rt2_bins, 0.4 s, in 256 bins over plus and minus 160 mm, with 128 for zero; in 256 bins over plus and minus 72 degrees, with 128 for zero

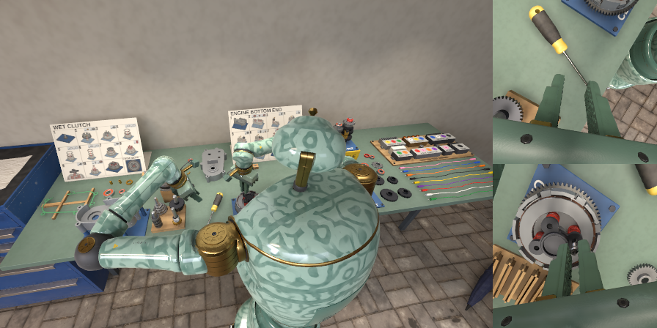R 385 9 122, 0 -1 -100, 90 44 0, 10. L 402 211 172, 1 -41 -91, -100 0 0, 25. Base. Camera -209 304 865, 66 -34 -67, -46 -89 -1

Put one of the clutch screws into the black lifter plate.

0 128 129 122 127 128 127 255 128 128 128 128 128 128 197 128 128 128
